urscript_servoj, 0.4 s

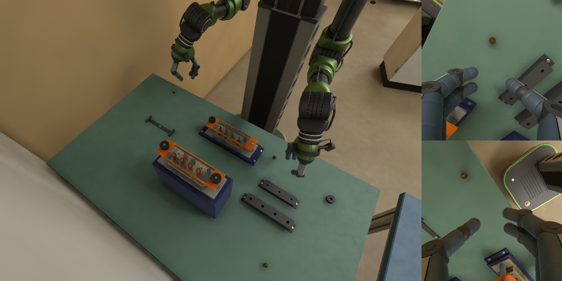R joints -6 -35 142 -23 -75 -144, 296 -241 127, 0 0 -100, -86 51 0, 30, tips 0 -24 146, 12 23 147, -12 23 147. L joints 8 -15 123 -15 -74 -156, 409 294 89, -3 -3 -100, 84 54 -4, 37, tips 0 27 145, 12 -26 147, -12 -26 147. Torso joints 731. Base. Camera 825 255 763, -43 -31 -85, -56 83 -2
servoj([-0.0965, -0.6042, 2.4828, -0.4019, -1.3038, -2.5189]) # right
rq_move(195) # right
set_thumb([0.000, -0.024, 0.146]) # right
set_index([0.012, 0.023, 0.147]) # right
set_middle([-0.012, 0.023, 0.147]) # right
servoj([0.1480, -0.2544, 2.1535, -0.2604, -1.2899, -2.7229]) # left
rq_move(181) # left
set_thumb([0.000, 0.027, 0.145]) # left
set_index([0.012, -0.026, 0.147]) # left
set_middle([-0.012, -0.026, 0.147]) # left
set_torso([0.731])
set_base([0.000, 0.000, 0.0000])

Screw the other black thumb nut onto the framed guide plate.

rq_move(194) # right
set_thumb([0.000, -0.024, 0.145]) # right
set_middle([-0.012, 0.024, 0.147]) # right
servoj([0.4598, -0.1537, 2.0131, -0.2037, -1.2211, -2.8309]) # left
rq_move(180) # left
set_middle([-0.012, -0.027, 0.147]) # left
set_base([0.000, 0.000, 0.0003])
